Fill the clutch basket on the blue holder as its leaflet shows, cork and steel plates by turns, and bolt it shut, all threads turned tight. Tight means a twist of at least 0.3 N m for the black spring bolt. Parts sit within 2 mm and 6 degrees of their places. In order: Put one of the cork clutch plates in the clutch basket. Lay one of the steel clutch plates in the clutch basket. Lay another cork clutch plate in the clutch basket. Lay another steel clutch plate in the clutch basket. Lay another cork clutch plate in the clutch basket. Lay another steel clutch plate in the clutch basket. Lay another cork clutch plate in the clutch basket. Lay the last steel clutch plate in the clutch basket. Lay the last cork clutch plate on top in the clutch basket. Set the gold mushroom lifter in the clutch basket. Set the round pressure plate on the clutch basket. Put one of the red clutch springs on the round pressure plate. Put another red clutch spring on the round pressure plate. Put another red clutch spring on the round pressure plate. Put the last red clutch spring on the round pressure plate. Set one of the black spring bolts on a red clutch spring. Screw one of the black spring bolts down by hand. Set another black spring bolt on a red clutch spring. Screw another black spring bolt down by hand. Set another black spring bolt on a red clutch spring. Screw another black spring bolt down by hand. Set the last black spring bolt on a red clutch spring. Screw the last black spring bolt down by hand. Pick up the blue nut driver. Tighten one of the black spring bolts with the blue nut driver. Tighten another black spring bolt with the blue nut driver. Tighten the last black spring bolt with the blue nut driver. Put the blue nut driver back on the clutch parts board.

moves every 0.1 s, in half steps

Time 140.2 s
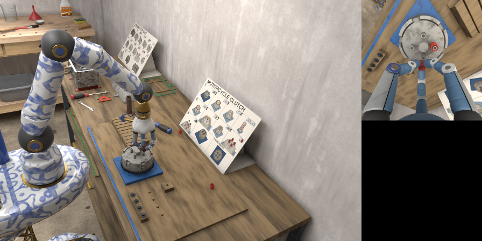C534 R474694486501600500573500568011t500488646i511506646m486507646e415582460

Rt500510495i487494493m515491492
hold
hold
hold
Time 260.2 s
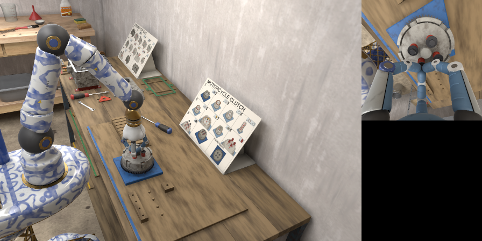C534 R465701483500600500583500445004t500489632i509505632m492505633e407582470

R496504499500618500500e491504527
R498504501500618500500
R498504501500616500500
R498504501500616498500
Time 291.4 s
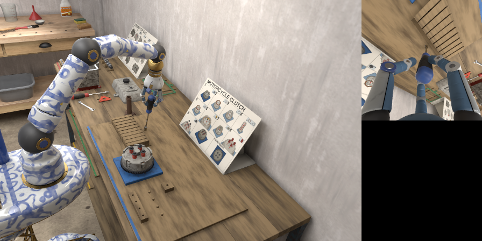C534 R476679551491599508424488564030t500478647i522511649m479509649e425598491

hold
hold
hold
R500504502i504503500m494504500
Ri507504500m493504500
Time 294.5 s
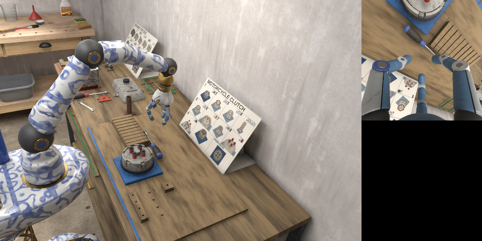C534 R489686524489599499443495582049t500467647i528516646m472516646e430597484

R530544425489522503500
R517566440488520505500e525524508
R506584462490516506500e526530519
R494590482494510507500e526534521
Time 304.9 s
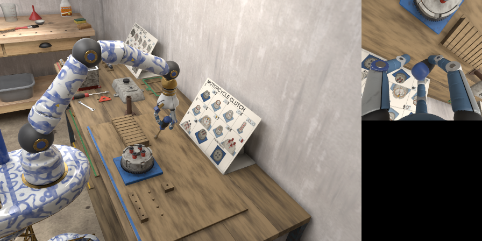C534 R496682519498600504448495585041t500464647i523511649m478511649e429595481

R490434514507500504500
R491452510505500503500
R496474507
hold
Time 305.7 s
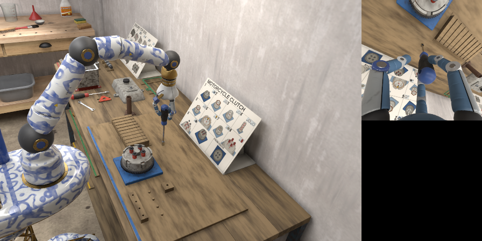C534 R494674521496600507448492585038t500468647i522511649m478511649e427593479

Rt500507502
Rt500508501
Rt500511499
Rt500512498
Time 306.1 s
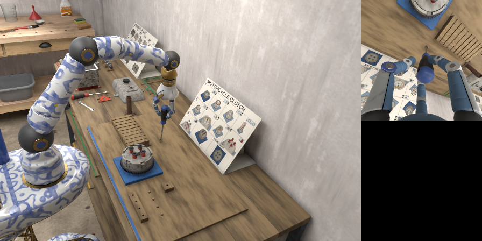C534 R494674521496600507448492585031t500479648i522511649m478511649e427593479

hold
hold
hold
hold
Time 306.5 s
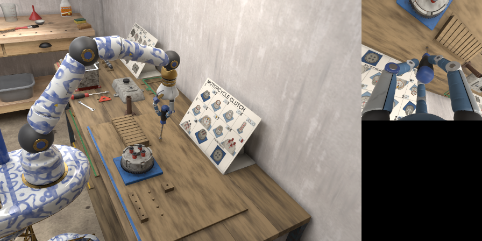C534 R494674521496600507448492585027t500484647i522511649m478511649e427593479

R500514500
R500528500e501506511
R500530500
R500522502
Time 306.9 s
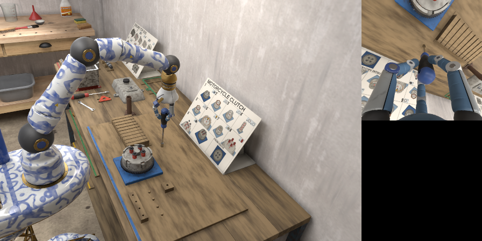C534 R494679521496600507448492585027t500484647i522510649m479510649e428594480

R496514507502500500500
R492510514503500503500
R489506520503500503500
R489504520503500503500
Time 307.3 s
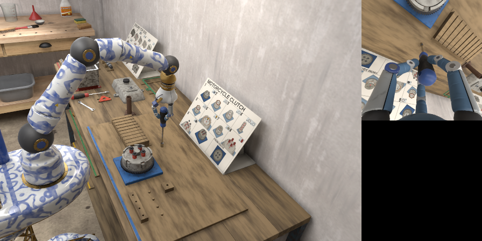C534 R493679524495599510448489585026t500484647i522509648m479510649e428594480

R492504514
hold
hold
hold
R504504493
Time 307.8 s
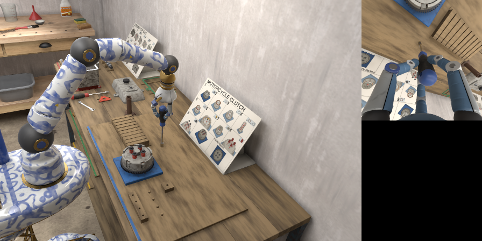C534 R492679526494599510448488585026t500484647i522510648m479510649e428594481

R510504486
R513506481
R513506483
R507506489
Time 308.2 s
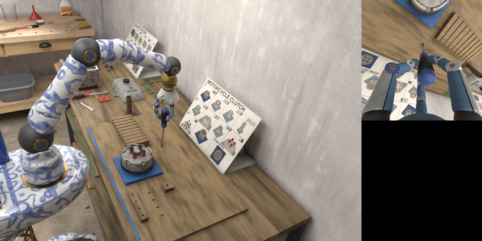C534 R495679522494599511448488585026t500484647i522509648m479510649e429594480

R503506497
R500504500
hold
Rt500496500i502501500m498501500
Ri504502500m496502500
Ri505503500m495503500
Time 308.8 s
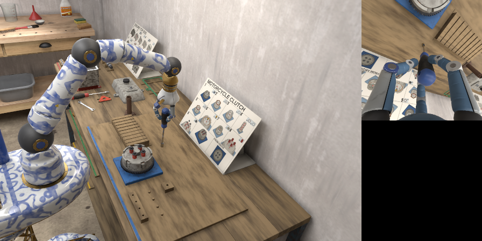C534 R495680522494599510448488585030t500482647i524510648m477511649e429595479

hold
Ri500502500m500501500
Ri498501499m501501499
R500500500i498501499
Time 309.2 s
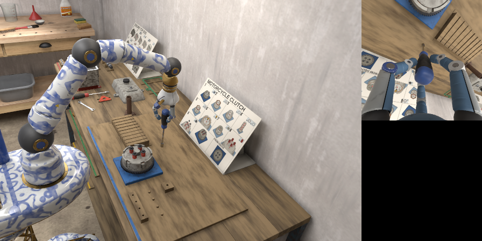C534 R495680522494599510448488585036t500481647i526513648m474513649e429595480

hold
Rm500501499
hold
hold
Ri492497500m507497500
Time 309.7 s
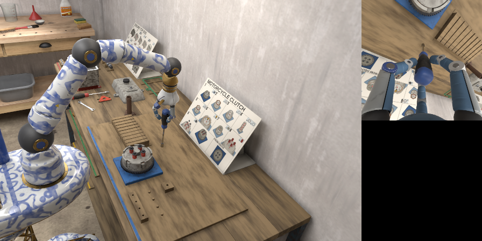C534 R495680522494599510448488585035t500480647i525513648m475514647e429595480

hold
Ri492496500
Rt500501500i492496499m508496500
Rt500502499i491495498
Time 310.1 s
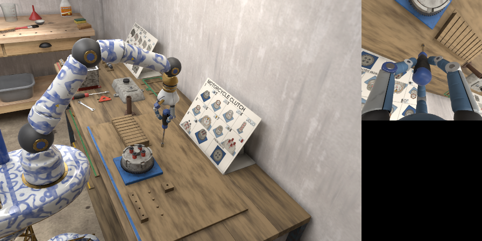C534 R495680522494599510448488585029t500480647i520511649m479511648e429595480

Rt500504499i491496498m509497499
Rt500505497m511497497
Rt500506497
Rt500507496
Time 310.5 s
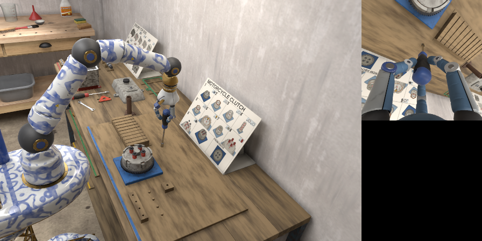C534 R495680522494599511448488585028t500480647i520511649m480511649e429594479

hold
hold
R500492500
R498480500
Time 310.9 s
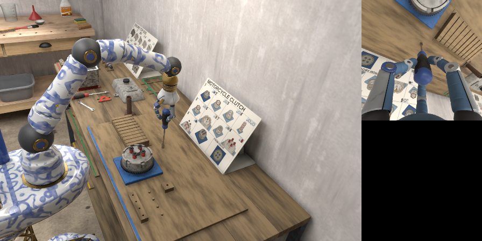C534 R495679522494599510448488585027t500481646i521511650m480511650e429594479

R496462499498500500500
R492444500495500497500
R488422499491500496500
R482406499491500496500
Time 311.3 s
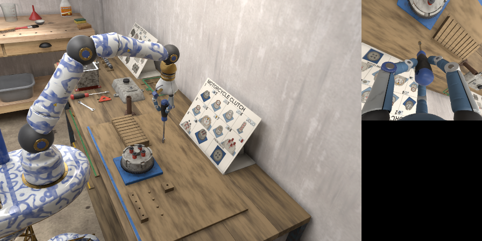C534 R493666522496600506448493585027t500482645i521511650m480512650e426592479

R480400497491500496500
R479404493489496495500
R474420473491484496500
R468440448493470496500
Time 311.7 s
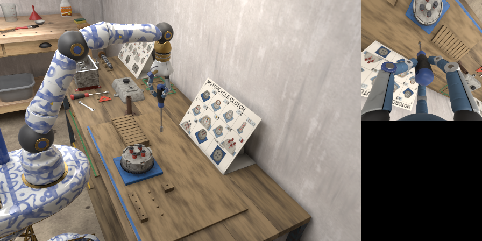C534 R488647518500600500441500581027t500482645i521511650m480512650e420588476

R466466425497458497500
R464486414498448500500
R463498412498444501500
R463500410498446501500
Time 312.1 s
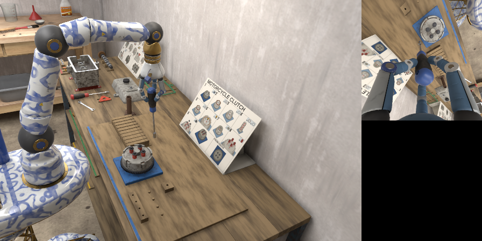C534 R480645500501600499416502554027t500482645i521511650m480512650e409581464

R464502414498448501500
R468504426500454502500
R481516454500472502500
R492524482498488500500
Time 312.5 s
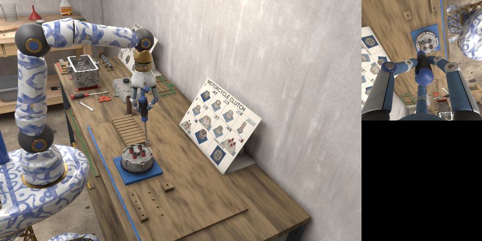C534 R474647487501600500404501529027t500482645i521511650m480512650e399578456

R501518496
R500506500
hold
hold
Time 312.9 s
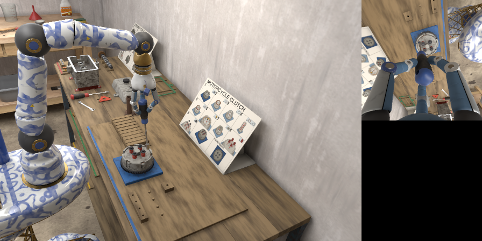C534 R474649487501600499404502529027t500482645i521511650m480512650e399578456

R502500499502500509500
R507502498506500516500
R508504500508500518500
R506504500506500516500
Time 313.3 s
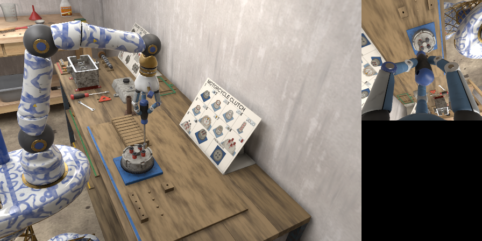C534 R475649487491600503405491528027t500482645i521511650m480512650e404579458

R502504499503500511500
hold
hold
hold
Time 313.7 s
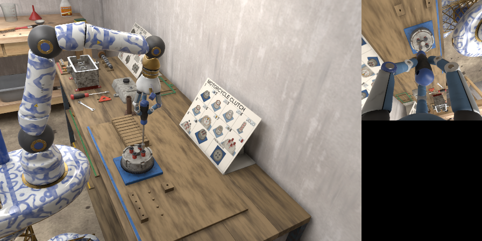C534 R475650487488599504405487528027t500482645i521511650m480512650e406580459

R500510500
R500520500
R500524500502500500500
R500518500500500498500
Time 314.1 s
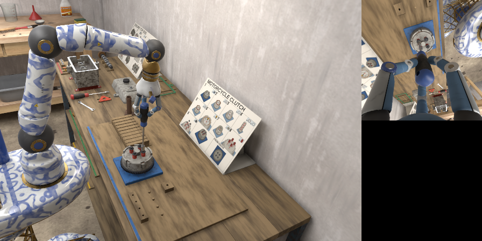C534 R475653487488599505405487528027t500482645i521511650m481512650e407580459

R496512501498500493500
R491510504495500486500t500497503
R486508505494500484500t500496504
R489506503494508484500t500498504
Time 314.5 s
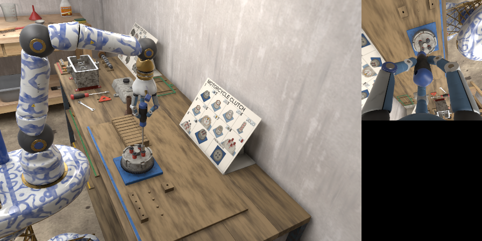C534 R473653487497600501404497529028t500478648i521509649m481510649e402578457

R493506502496546491500t500500502i490498497m509497497
R498506501499580496500t500503500
R500506500499564498500t500505497
R502506500498528500500
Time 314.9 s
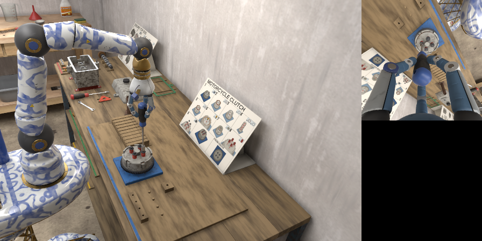C534 R473653487500600500423500564028t500479649i521509649m481510649e399578456

hold
hold
R500504498500538500500
R500504500500578500500
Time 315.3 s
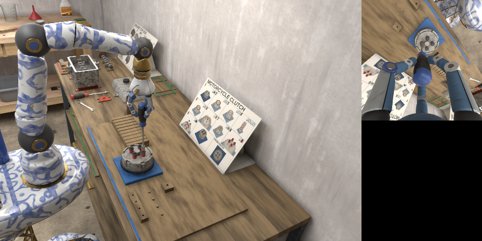C534 R473653487500600500437500578028t500479648i521509649m481511649e399578456

R500504500500596498500
R502504500500596498500
R502504500500596500500
R502504500500590500500
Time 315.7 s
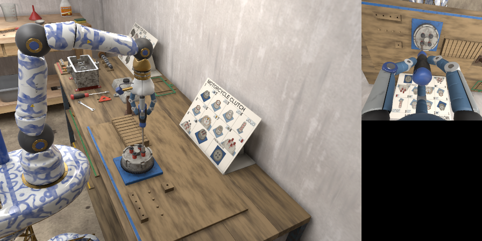C534 R473654488500600500501500600028t500479648i521510649m481511649e399578456

R500500500500558500500
R499500498500522500500
hold
hold
Rt500495500i502505499m496502499
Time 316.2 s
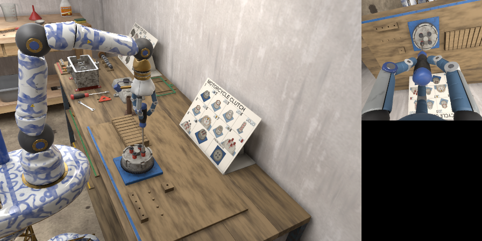C534 R473654487500600500518500598028t500480648i521510649m481511649e399578456

Rt500492500i503508499m494503499
Rt500490500i502509499m494502499
Rt500497500i501505498m496501498
Rt500503499i498497498m502498498
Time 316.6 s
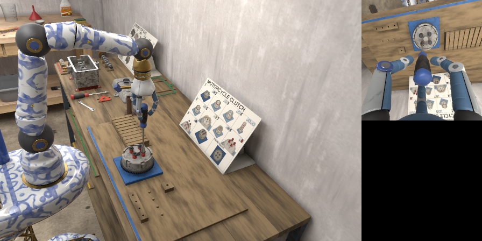C534 R473654487500600500518500598041t500471648i523518648m475514648e399578456

Rt500506499i497494498m504498498
hold
Ri498497500m503499500
hold
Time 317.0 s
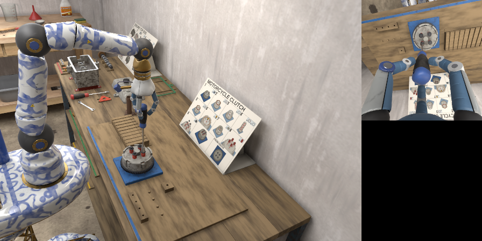C534 R473654487500600500518500598032t500476647i521513646m478512646e399578456

hold
Ri499499500m502500500
Ri498498499m503500500
Rt500503500i499500500m500501500
Rt500506500
Rt500503500
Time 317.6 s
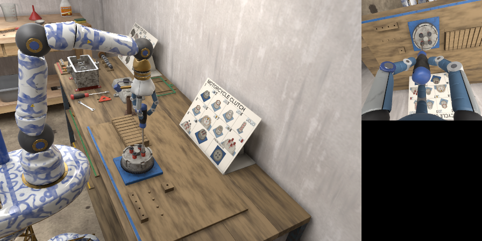C534 R473654487500600500518500598030t500478647i520512647m479512647e399578456

Rt500505497i492495496m509494496
Rt500509495i485489492m517489492
Rt500514493i480487489m522487489
Rm520489490
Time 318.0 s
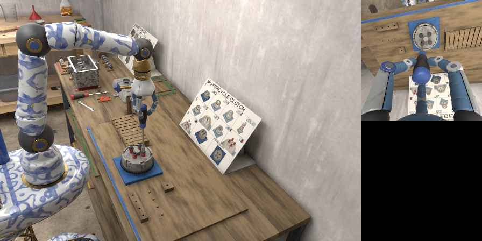C534 R473654487500600500518500598027t500479646i519510646m481510646e399578456

Rm518490490
Ri481490490
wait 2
R500498500500548498500
R500498500500594498500
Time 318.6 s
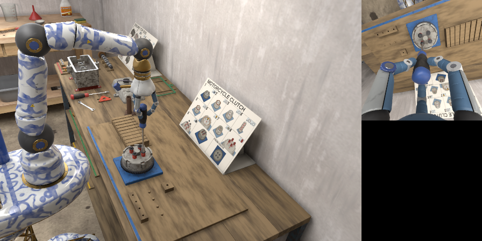C534 R473654487500600500540500592027t500479646i520510646m482511646e399578456

R500500500502612500500
R500500500502606500500
R500498500500570500500i479492490m517488491
hold
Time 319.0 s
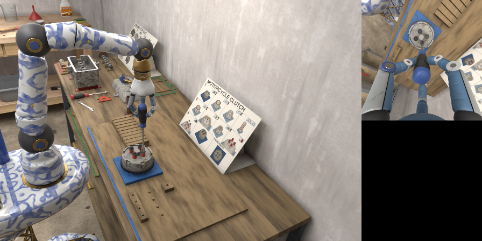C534 R473654487500600500585501553027t500479646i521509646m483513646e399578456

Rt500513494i480495491m513488492
Rt500514493i478494490m515486491
R500498500500508498500
R500498500500548498500
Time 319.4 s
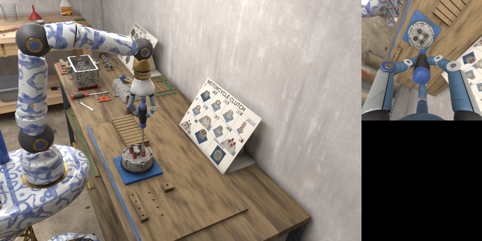C534 R473654488500600500588500547027t500480646i520509646m483512646e399578456

R500498500502590500500i478494489
R500500500502610500500
R500498500500614498500
R498498500500616498500i477495490m514485491
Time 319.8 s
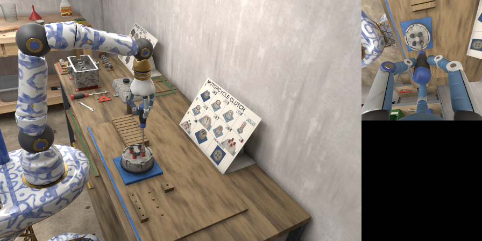C534 R473654487500600500598500482026t500480646i520509646m483513646e399578456

R498498500502608500500
R500498498502570500500i477496490m514484491
R500498498500528500500i476496489m514483490
hold
